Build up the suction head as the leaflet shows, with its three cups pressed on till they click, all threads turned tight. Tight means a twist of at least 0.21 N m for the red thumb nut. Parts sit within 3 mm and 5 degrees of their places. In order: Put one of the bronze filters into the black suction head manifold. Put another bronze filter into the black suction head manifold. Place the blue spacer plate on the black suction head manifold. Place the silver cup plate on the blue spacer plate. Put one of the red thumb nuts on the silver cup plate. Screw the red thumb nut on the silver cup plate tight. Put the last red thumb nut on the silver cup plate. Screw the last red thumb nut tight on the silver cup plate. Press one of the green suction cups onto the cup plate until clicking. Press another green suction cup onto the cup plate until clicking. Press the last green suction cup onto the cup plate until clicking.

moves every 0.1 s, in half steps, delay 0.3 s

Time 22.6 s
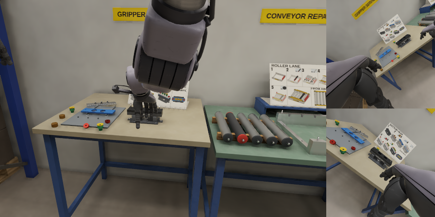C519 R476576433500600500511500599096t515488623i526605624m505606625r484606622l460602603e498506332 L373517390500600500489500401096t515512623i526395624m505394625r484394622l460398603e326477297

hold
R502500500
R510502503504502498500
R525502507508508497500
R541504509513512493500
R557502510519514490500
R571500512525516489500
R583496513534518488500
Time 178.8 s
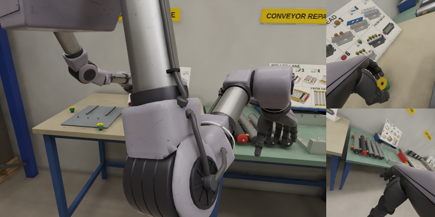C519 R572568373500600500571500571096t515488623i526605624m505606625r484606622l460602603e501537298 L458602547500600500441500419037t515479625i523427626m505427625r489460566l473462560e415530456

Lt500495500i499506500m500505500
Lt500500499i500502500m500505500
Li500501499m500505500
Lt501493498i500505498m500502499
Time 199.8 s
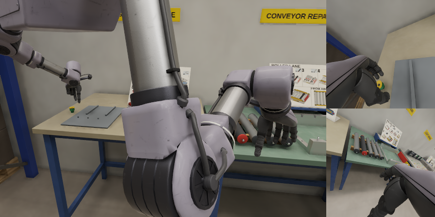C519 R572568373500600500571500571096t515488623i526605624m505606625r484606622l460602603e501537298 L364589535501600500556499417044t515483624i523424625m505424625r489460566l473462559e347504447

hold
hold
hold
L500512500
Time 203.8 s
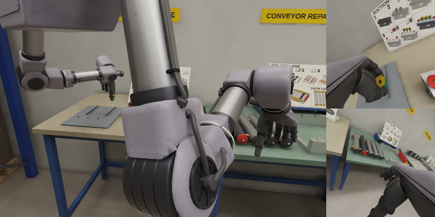C519 R572568373500600500571500571096t515488623i526605624m505606625r484606622l460602603e500537298 L431576518500600500513500401021t514471624i522434625m505436625r488458556l472460551e381536432

L604484476501522498500
L591498479500520500500
L559512487498514499500
L528520495498508499500
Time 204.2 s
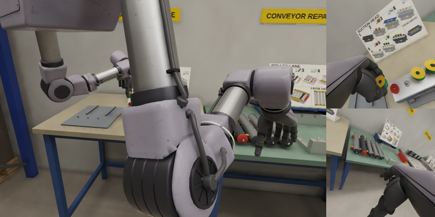C519 R572568373500600500571500571096t515488623i526605624m505606625r484606622l460602603e500537298 L455570513500600500496500400021t514471624i522434625m505436625r488458556l472460551e405543425

L505516498
L500506500
hold
hold
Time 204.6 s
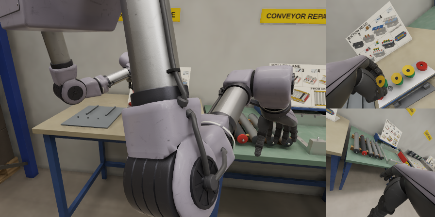C519 R572568373500600500571500571096t515488623i526605624m505606625r484606622l460602603e501537298 L463573511500600500489500401021t514471624i522434625m505436625r488458556l472460551e413543423

hold
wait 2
L497500501
hold
hold
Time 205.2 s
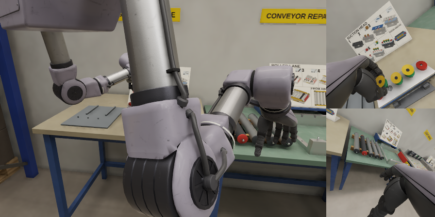C519 R572568373500600500571500571096t515488623i526605624m505606625r484606622l460602603e501537298 L463574511500600500489500401021t514471624i522434625m505436625r488458556l472460551e413543423

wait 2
L500504500501500498500
L501508498
L499512497501500498500
L498512499
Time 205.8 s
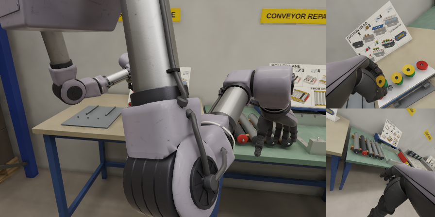C519 R572568373500600500571500571096t515488623i526605624m505606625r484606622l460602603e501537298 L463574511500600500489500401021t514471624i522434625m505436625r488458556l472460551e412543423

L498512499501500498500
L500512500500500496500
L500512500
L500512500
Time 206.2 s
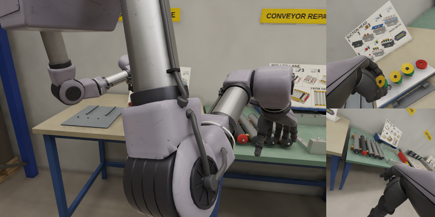C519 R572568373500600500571500571096t515488623i526605624m505606625r484606622l460602603e501537298 L463576511501600500489500401021t514471624i522434625m505436625r488458556l472460551e412543422

L500512500
hold
L500504500t506464484i498519493m500518492r500499499
hold
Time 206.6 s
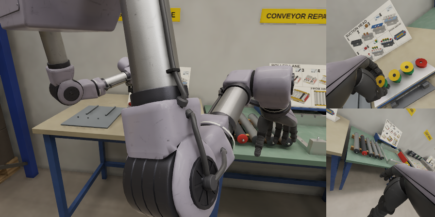C519 R572568373500600500571500571096t515488623i526605624m505606625r484606622l460602603e501537298 L463579511503600500489501401021t514471624i522434625m505436625r488458556l472460551e410544421

L500500500
hold
L500502500
L500508500
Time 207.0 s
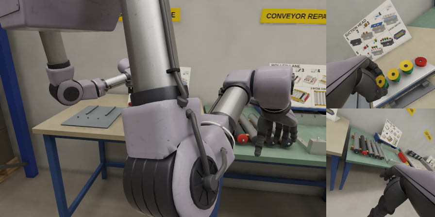C519 R572568373500600500571500571096t515488623i526605624m505606625r484606622l460602603e501537298 L463579510503600500489501401021t515471624i522434625m505437625r488457555l472460551e410544421

L500514500
L500514500
L498518499
L499524497
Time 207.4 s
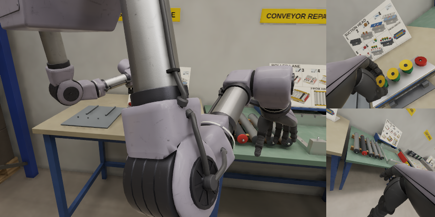C519 R572568373500600500571500571096t515488623i526605624m505606625r484606622l460602603e501537298 L463580511503600501489501401020t515471624i522435625m505437625r488457555l472460551e410544421

L499520497
L499510497
L499502497
L498496499500500500500
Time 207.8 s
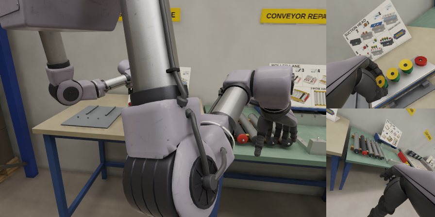C519 R572568373500600500571500571096t515488623i526605624m505606625r484606622l460602603e501537298 L463581511504600501489501401020t515472624i522435624m505438624r488457555l472460551e410544421

L498494499
hold
hold
L500500500
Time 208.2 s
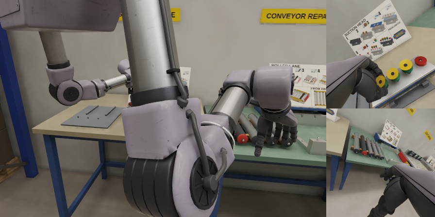C519 R572567373500600500571500571096t515488623i526605624m505606625r484606622l460602603e501537298 L463580510503600500489501401021t516471624i522434625m505437625r488457555l472460551e410544421

Lt504464484m500518491
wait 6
L500498500t502474490i499513496m500513494
L500496500t501492498i500504499m500504498
Lt500501500i500499500m500499500
L500496500
Lt500501500
Li500500499m500500499
Lt500503500i500497500m500497500
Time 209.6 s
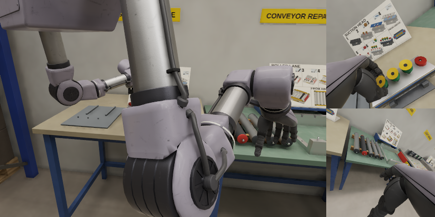C519 R572568373500600500571500571096t515488623i526605624m505606625r484606622l460602603e501537298 L463580510503600500489501401024t515473624i522432625m505435626r488457555l472460551e410544421

Lt500507500i501493500m500492500r500501503l500501503
Lt500509500i501490501m500488500r500503506l500501504
Lt500506500i501494500m500492500r500503507l500501505
Lt500502500i500498500m500497500r500502506l500501505
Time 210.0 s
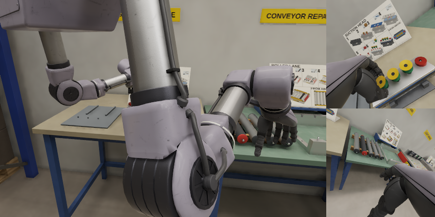C519 R572568373500600500571500571096t515488623i526605624m505606625r484606622l460602603e501537298 L463580510503600501489501401029t515475624i523430625m505433625r488457555l472460551e410544421

Li500502500r500500505
L500498500m500501500
L498486499l500500501
L499470497
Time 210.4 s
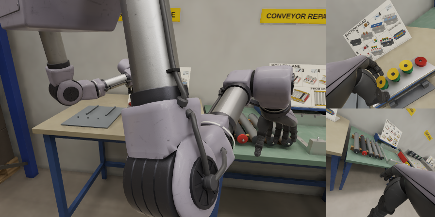C519 R572568373500600500571500571096t515488623i526605624m505606625r484606622l460602603e501537298 L463580510503600501489501401044t515482624i523423625m505424625r489460563l473462558e410544421

L496446491
L490422481499500502500
L478408461
L469410443498500504500
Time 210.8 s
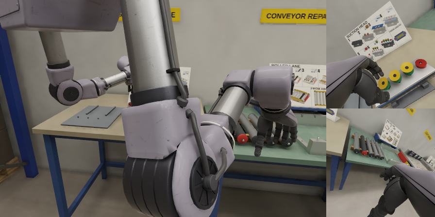C519 R572568373500600500571500571096t515488623i526605624m505606625r484606622l460602603e501537298 L462573510504600501489501401042t515482624i523425626m505424625r489460566l473462559e410544421

L463428433
L465446434498500504500
L472466446
L483482464498500504500
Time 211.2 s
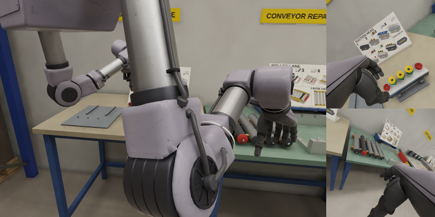C519 R572568373500600500571500571096t515488623i526605624m505606625r484606622l460602603e501537298 L457556501502600501489501401042t515482624i523425626m505425625r489460566l473462559e410544418

L491492484
hold
hold
hold
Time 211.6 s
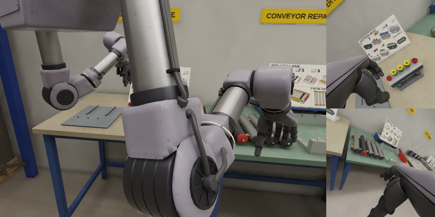C519 R572568373500600500571500571096t515488623i526605624m505606625r484606622l460602603e501537298 L452550491500600500489500401042t515482624i523425626m505425625r489460566l473462559e410544410

hold
hold
hold
hold
